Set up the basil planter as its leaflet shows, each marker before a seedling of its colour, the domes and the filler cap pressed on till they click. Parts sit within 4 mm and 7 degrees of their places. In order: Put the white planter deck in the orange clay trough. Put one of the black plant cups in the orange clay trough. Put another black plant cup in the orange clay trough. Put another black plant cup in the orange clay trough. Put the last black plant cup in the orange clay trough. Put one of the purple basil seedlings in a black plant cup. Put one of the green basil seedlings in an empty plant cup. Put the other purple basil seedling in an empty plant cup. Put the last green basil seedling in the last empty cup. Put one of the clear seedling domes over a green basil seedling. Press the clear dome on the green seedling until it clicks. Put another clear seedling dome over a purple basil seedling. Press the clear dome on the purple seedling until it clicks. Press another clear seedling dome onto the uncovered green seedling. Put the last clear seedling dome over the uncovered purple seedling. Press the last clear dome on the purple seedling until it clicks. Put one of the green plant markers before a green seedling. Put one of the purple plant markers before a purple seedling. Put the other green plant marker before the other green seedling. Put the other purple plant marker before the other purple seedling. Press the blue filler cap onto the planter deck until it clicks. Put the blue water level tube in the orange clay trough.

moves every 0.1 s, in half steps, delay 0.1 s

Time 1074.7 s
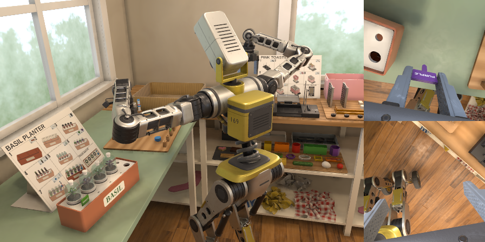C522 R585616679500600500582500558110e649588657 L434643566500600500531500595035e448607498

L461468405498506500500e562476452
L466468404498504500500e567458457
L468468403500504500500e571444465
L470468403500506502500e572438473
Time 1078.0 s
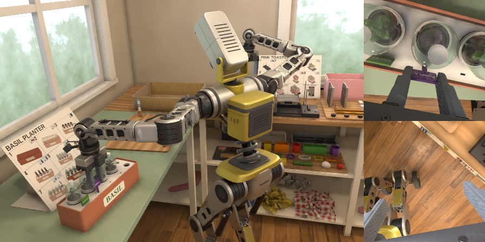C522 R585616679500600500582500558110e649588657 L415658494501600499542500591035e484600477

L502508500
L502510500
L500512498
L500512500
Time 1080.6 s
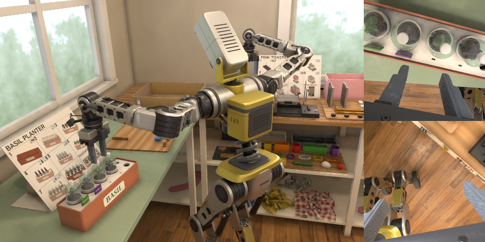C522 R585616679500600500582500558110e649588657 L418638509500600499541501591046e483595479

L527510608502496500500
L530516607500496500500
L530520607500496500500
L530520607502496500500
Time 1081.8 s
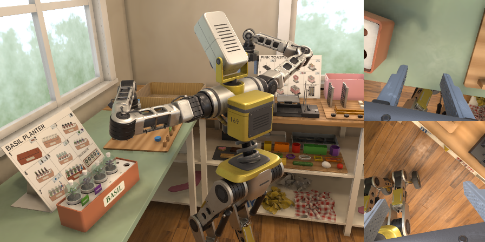C522 R585616679500600500582500558110e649588657 L440648577500600499532501595049e441607507

L544520600500496500500
L545520600500496500500e465544630
L547518601502496500500e477514616
L548518599502496500500e486494610
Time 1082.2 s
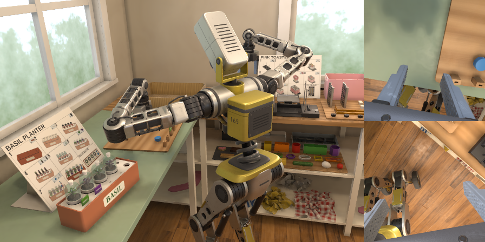C522 R585616679500600500582500558110e649588657 L450652599500600499529500596049e430621534

L548520597500496500500e494482609
L550520597500496500500e501482605
L550520597502496500500e513494607
L553522596502496500500
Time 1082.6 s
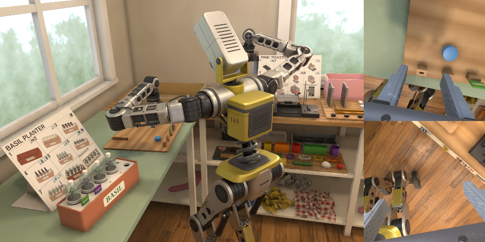C522 R585616679500600500582500558110e649588657 L461656620500600499526501597049e429619558

L551528593502496498500
L550530591502496498500
L543532573
L528530547
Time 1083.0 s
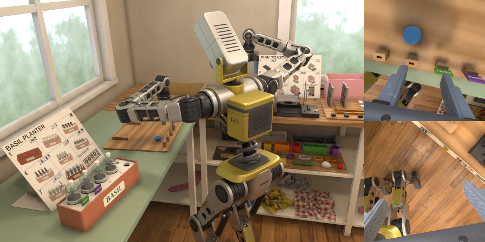C522 R585616679500600500582500558110e649588657 L472662640500600500523501597049e435621580

L513522523
L504512509502498500500
hold
hold
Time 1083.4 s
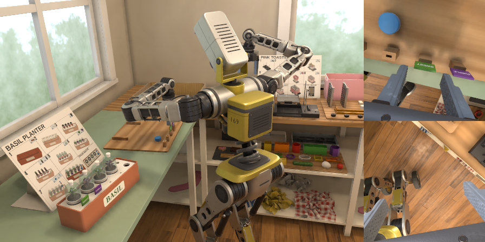C522 R585616679500600500582500558110e649588657 L476666647499600500522500598049e439623586

hold
L498514500500502498500
L500530500498502498500
L500538500
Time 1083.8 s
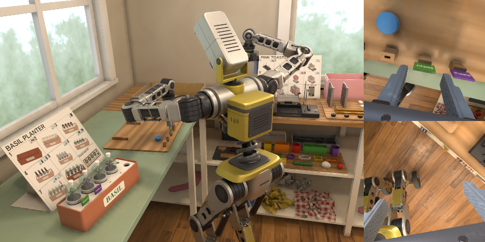C522 R585616679500600500582500558110e649588657 L476669647500600500522500597049e439624586

L500534500
L500520500
L500508500
hold
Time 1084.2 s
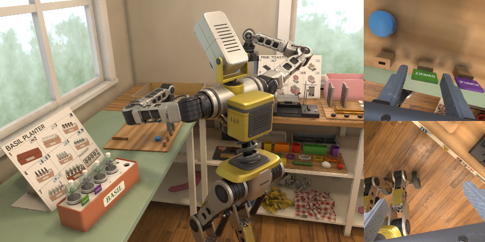C522 R585616679500600500582500558110e649588657 L476674647500600499522500597049e439627585

hold
L500498500500500500475
hold
hold
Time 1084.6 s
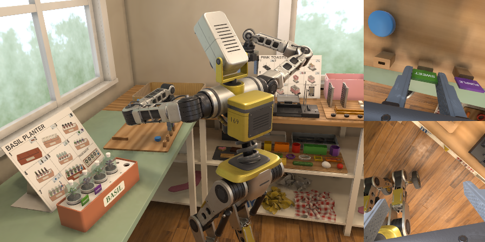C522 R585616679500600500582500558110e649588657 L476674647500600499522500597035e439627585

hold
L500498500
L500486500
L500472500
L498460500502500500500
L495454493
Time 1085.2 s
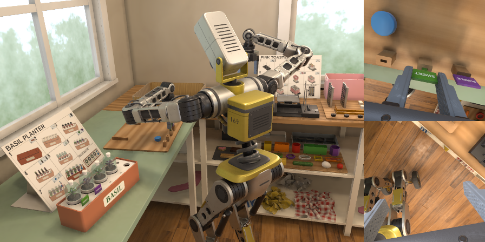C522 R585616679500600500582500558110e649588657 L476671647500600500522500597035e439626586

L478452469e480474471
L462458440498502500500e467472444
L449466423498504498500e463482418
L447474415498506498500
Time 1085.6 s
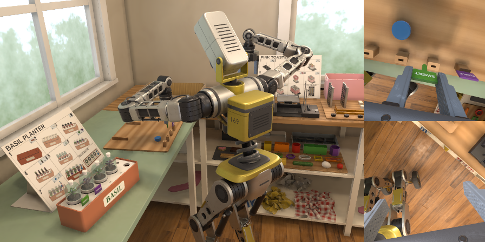C522 R585616679500600500582500558110e649588657 L472661640500600501523499597035e435621579

L448480411
L448482409498504502500
L450480409500504502500
L453478408500504500500
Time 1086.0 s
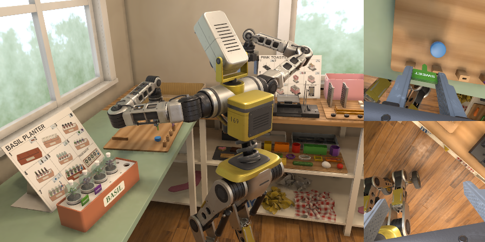C522 R585616679500600500582500558110e649588657 L460656621501600500526499596035e429618558

L453480406498504500500
L455480406498504500500
L457480407498506500500
L458478405
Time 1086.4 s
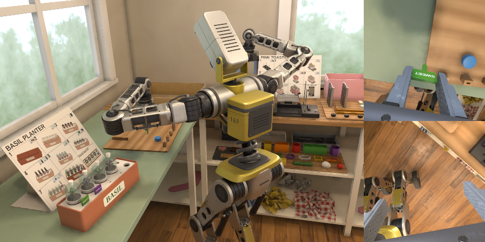C522 R585616679500600500582500558110e649588657 L450652601501600501529499596035e429615534

L459478405498504500500
L462478404500504500500
L464480404500504500500
L466480402500504500500e568480413
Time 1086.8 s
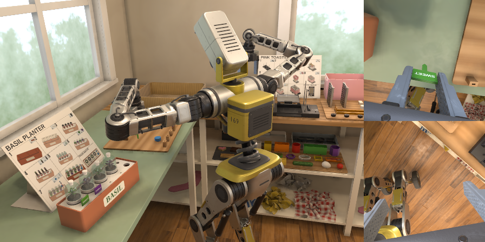C522 R585616679500600500582500558110e649588657 L442648583501600500532499595035e439609510

L468480403498504502500e571488421
L469478401498504502500e572490432
L471480401498504500500e575484441
L473480400500506500500e583466447
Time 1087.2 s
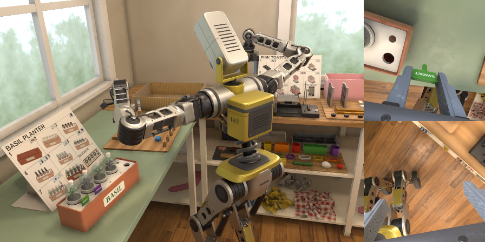C522 R585616679500600500582500558110e649588657 L433642559500600500536500593035e454605492

L475480398e588450456
L477480399500504500500e581454467
L477486399498506500500
L479494399
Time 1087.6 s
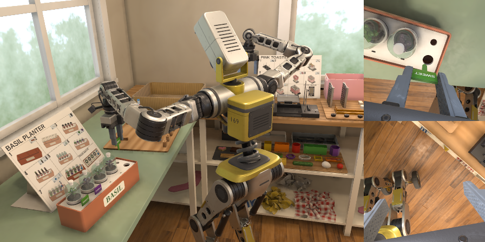C522 R585616679500600500582500558110e649588657 L428638537501600501539499592035e472597482

L481508400500504502500
L486528405500504502500
L491556430
L494576462498502500500
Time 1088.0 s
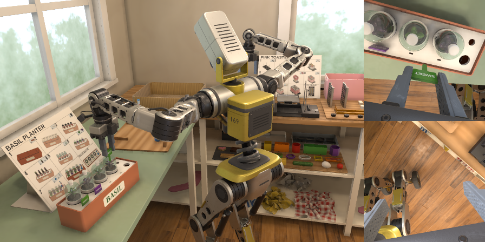C522 R585616679500600500582500558110e649588657 L424639518500600501541499591035e484597478

L497566485e507520495
L499544496
L500522500
hold
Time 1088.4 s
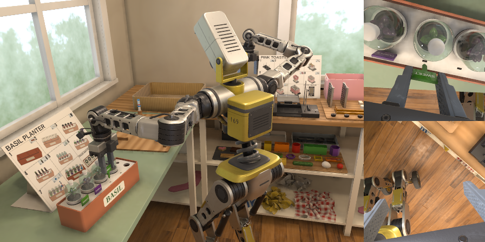C522 R585616679500600500582500558110e649588657 L423653510501600500543500590035e486601477

hold
hold
L500502500
L500506500
L502510500
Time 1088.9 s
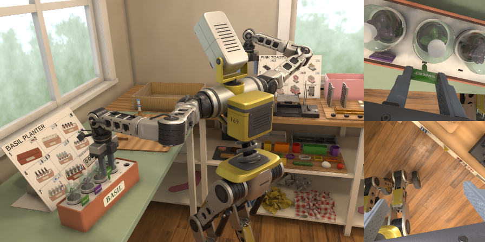C522 R585616679500600500582500558110e649588657 L423654510501600500543500590035e487601477

L502512500
L500510500
L500508500
L498504502
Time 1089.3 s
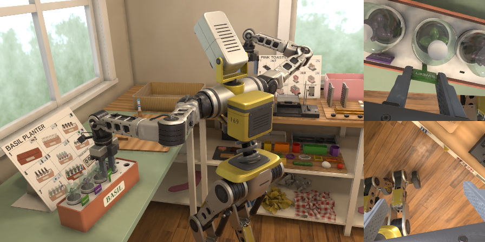C522 R585616679500600500582500558110e649588657 L423657510501600500543500590035e487601477

L498502502
L496502501
L498502502500500502500
L500504500
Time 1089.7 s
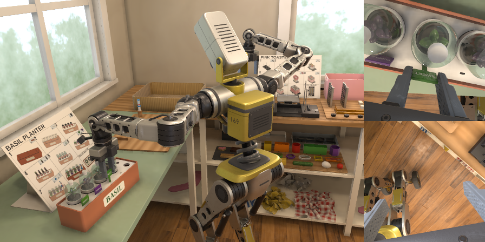C522 R585616679500600500582500558110e649588657 L423657510501600500543500590035e486601477

L500506500
L500510500
L500510500
L500512500
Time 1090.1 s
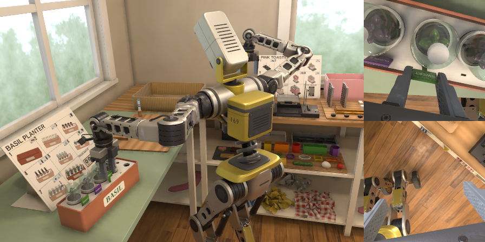C522 R585616679500600500582500558110e649588657 L423659510500600500543500590035e487601477

L500512500
L500512500
L500510500
L500510500
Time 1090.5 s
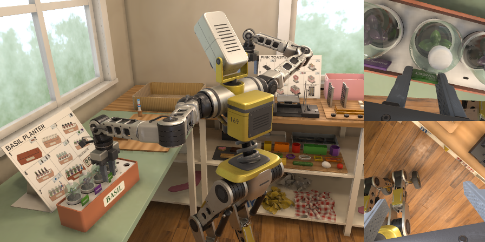C522 R585616679500600500582500558110e649588657 L423661510500600500543500590035e487602477

L500510500
L500506500
hold
hold
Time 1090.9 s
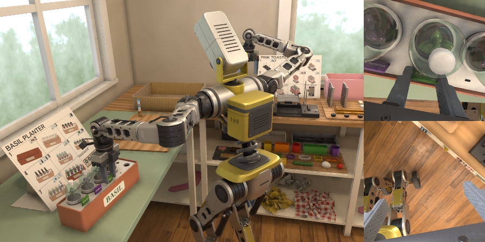C522 R585616679500600500582500558110e649588657 L423663510500600500543500590035e486602477

L500500500500500500511
hold
hold
hold
L500492500
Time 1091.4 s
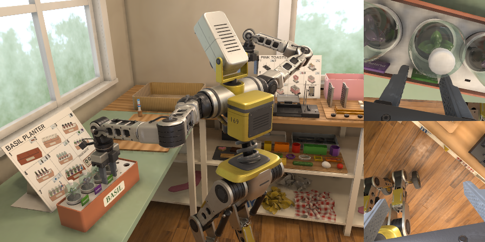C522 R585616679500600500582500558110e649588657 L423663510500600500543500590046e486602477

L500476500
L502450502
L503422507e495490503
L504416528
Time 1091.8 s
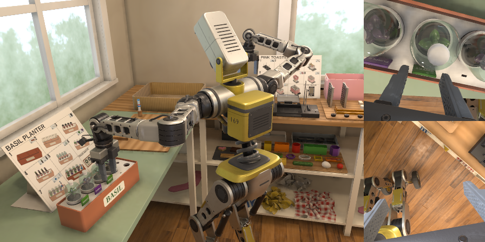C522 R585616679500600500582500558110e649588657 L423659510500600500543500590046e487601477

L509428559500498500500
L516450585500496498500
L519472598500496498500
L520492605500496500500
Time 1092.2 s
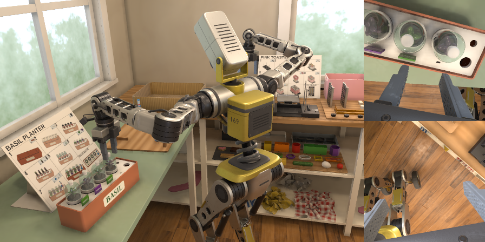C522 R585616679500600500582500558110e649588657 L425642522500600500541500591046e482598478

L522504605500496500500
L526510606502496500500e430508532
L526512606502496500500e422514540
L526514604500496498500e415516549
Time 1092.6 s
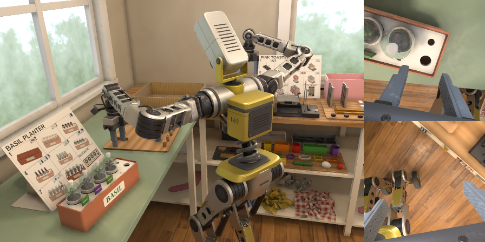C522 R585616679500600500582500558110e649588657 L430642544500600499538501592046e468597484

L529516603500496498500e413524559
L531518603502496500503
L531516601502496500500
L531516601502496500500
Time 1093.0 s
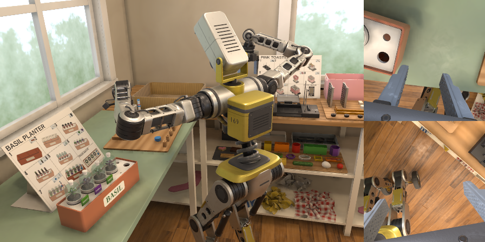C522 R585616679500600500582500558110e649588657 L436645564500600499536501593047e449603497

L533516601500496500500
L535516602500494500500e438554615
L537516602
L537516600502496500500e468532618
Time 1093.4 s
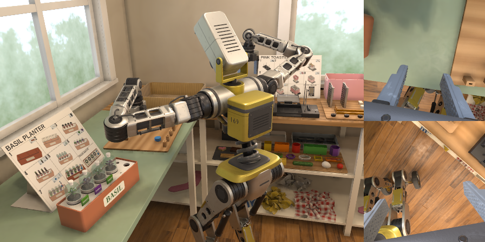C522 R585616679500600500582500558110e649588657 L444649589500600499532501595049e433615521

L540516599502496498500e479510612
L542516599502496500500e487492606
L542516599502496500500e495486605
L542516597500496500500e503484605
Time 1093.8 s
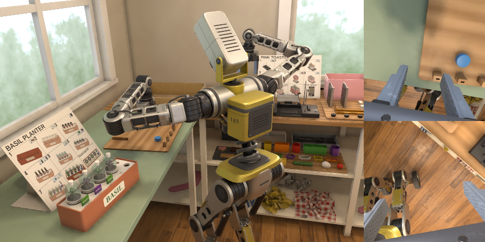C522 R585616679500600500582500558110e649588657 L453652610500600500529500596049e428618546

L542516595500496500500e511486601
L544516596502496500500e519494598
L546516596502496500500e529502601
L548518597502496498500e535506594
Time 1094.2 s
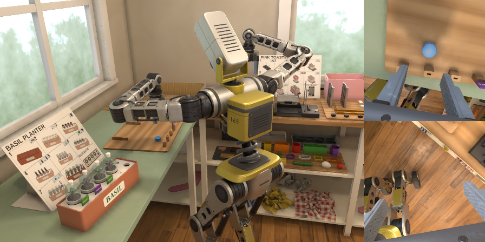C522 R585616679500600500582500558110e649588657 L462656631500600499526501596049e431616569

L549520595502496498500e542508589
L548524590502496500500e547508584
L546530588502496500500e551510577
L537532572e544512559
